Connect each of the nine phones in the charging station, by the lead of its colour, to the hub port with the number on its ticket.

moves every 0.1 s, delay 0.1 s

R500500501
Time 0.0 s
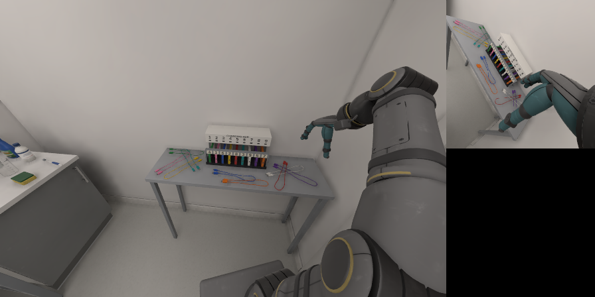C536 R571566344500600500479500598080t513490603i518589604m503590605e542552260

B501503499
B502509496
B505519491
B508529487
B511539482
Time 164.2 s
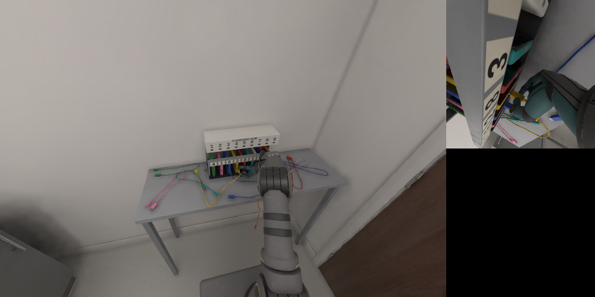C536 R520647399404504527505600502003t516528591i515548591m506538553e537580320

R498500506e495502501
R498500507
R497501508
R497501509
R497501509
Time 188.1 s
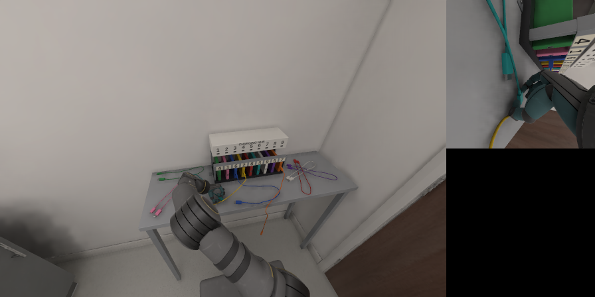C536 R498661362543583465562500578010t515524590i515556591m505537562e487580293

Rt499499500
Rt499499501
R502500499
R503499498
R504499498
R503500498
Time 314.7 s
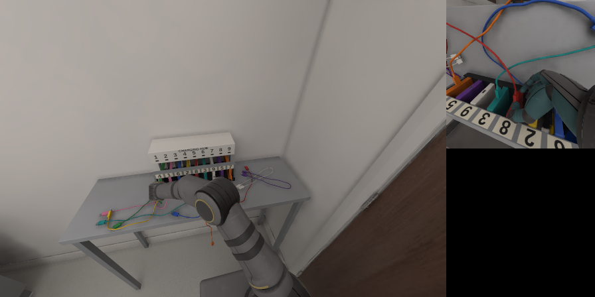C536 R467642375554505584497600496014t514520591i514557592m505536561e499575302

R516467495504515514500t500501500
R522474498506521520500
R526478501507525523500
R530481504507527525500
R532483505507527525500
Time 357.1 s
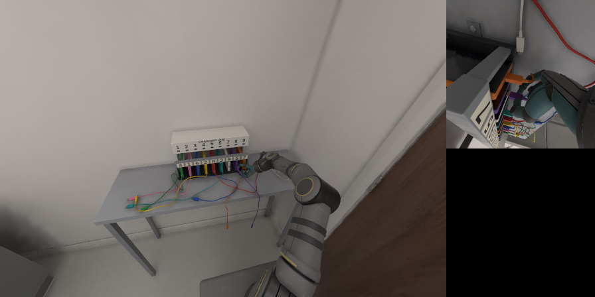C536 R520647402407504537497598482003t515527591i518548592m506538553e566588315

hold
hold
hold
hold
hold
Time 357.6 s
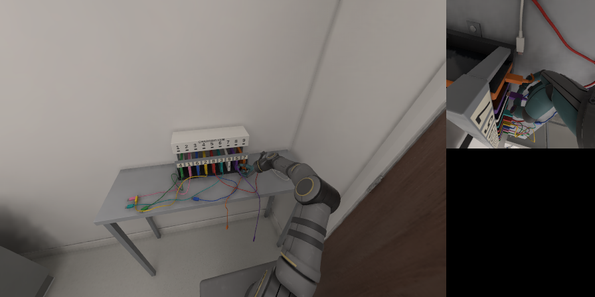C536 R520647402407504537497598482003t515527591i518548592m506538553e566588315

hold
hold
hold
hold
hold
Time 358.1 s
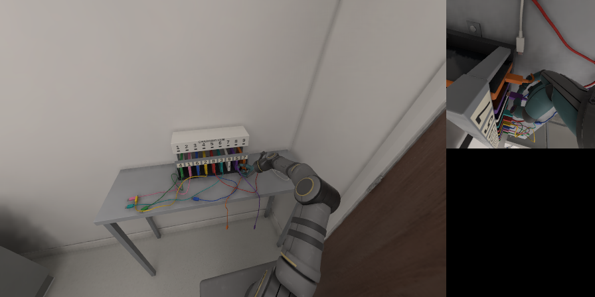C536 R520647402407504537497598482003t515527591i518548592m506538553e566588315

hold
hold
hold
hold
hold
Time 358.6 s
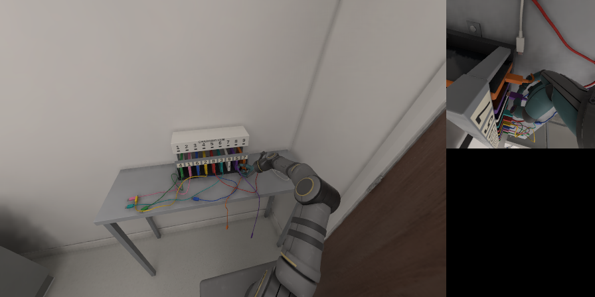C536 R520647402407504537497598482003t515527591i518548592m506538553e566588315

hold
hold
hold
hold
hold
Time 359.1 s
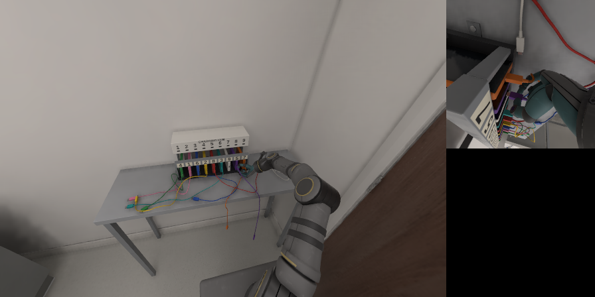C536 R520647402407504537497598482003t515527591i518548592m506538553e566588315

hold
hold
hold
hold
hold
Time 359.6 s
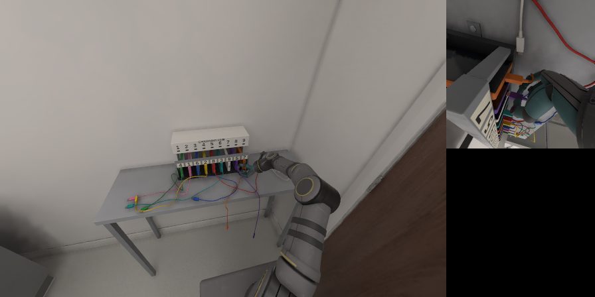C536 R520647402407504537497598482003t515527591i518548592m506538553e566588315

hold
hold
hold
hold
hold
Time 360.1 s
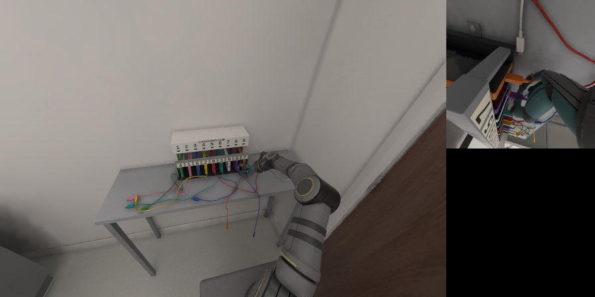C536 R520647402407504537497598482003t515527591i518548592m506538553e566588315

hold
hold
hold
hold
hold
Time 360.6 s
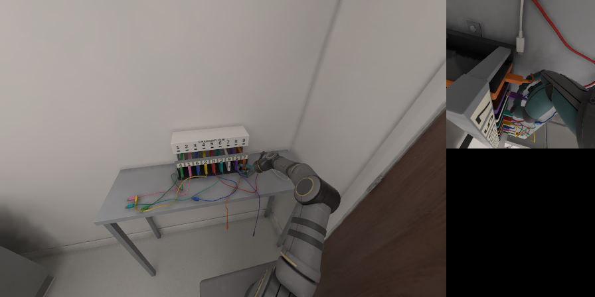C536 R520647402407504537497598482003t515527591i518548592m506538553e566588315

hold
hold
hold
hold
hold
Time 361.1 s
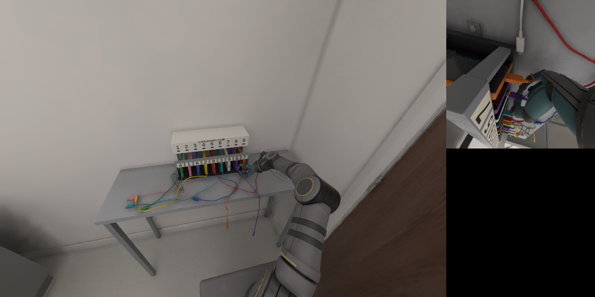C536 R520647402407504537497598482003t515527591i518548592m506538553e566588315

hold
hold
R500500500500500499500
R500500501
R500500502
R499500503500500499500
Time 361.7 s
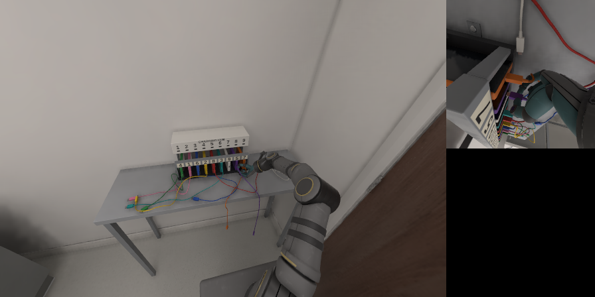C536 R520647403407505537498598482003t515527591i518548592m506538553e565587315

R499500504
R499500505
hold
Rt501510495i499490494
R499500502t502512494i500488493
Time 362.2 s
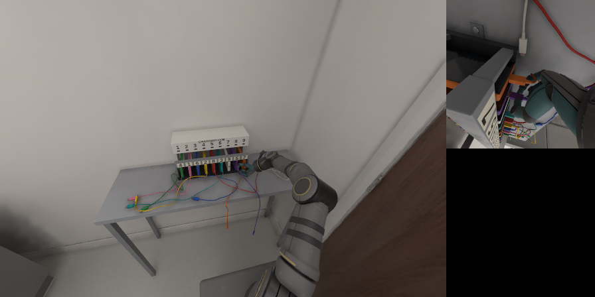C536 R520647404408506538499598482003t514528590i517548592m506538553e565588316

R499500502t502514493i501486491
Rt502515492i503485490
Rt503517491i504484489
Ri503483488
hold
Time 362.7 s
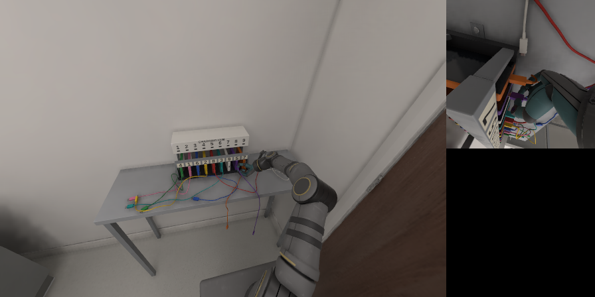C536 R520647404407506538499598482002t514528590i515548592m506538553e564588316

hold
R499500502500502500500t504523486i505478483
R498500502500505499500t504524485i505477482
R498500503t504524484i505477481
R498500504t505524484
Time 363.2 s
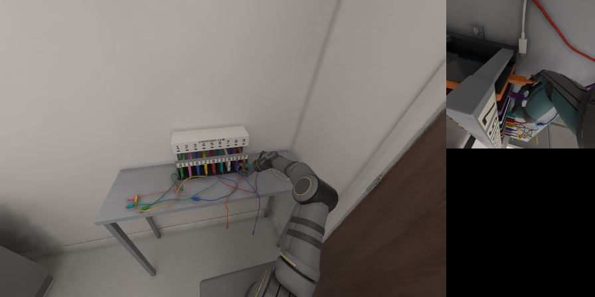C536 R520647404409507541499598483002t513528590i515549593m506538553e564587315

R498500506
R497500507
R497501509
R497501508
R498500507
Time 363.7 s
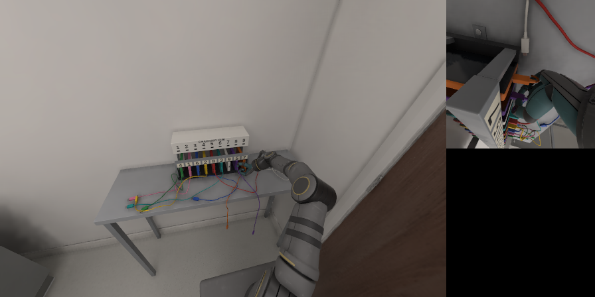C536 R519647406409507541499598482001t512529590i515549593m506538553e563588317

R497500507
hold
hold
R498501505
R498501504
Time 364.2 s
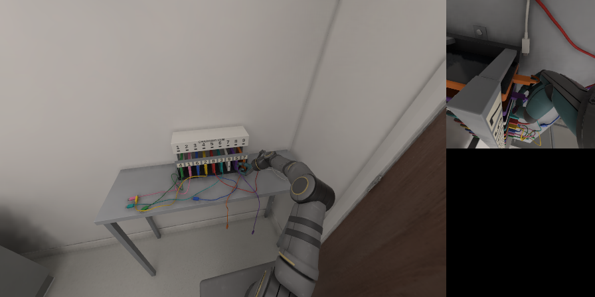C536 R519647407409507542499598482001t512529590i515549593m506538553e563588317

R498500503
hold
hold
Ri506476480
hold
Rt506523485
